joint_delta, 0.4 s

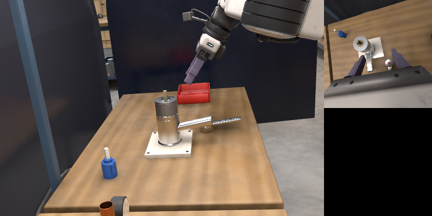R joints -43 106 81 129 -74 -87 90, 694 -144 179, 55 2 -83, 3 -100 -1, 74. Torso joints 651. Base. Camera 598 829 431, 17 -93 -33, -98 -15 -10

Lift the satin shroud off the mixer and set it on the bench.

R430472515435520555626500 B500500500
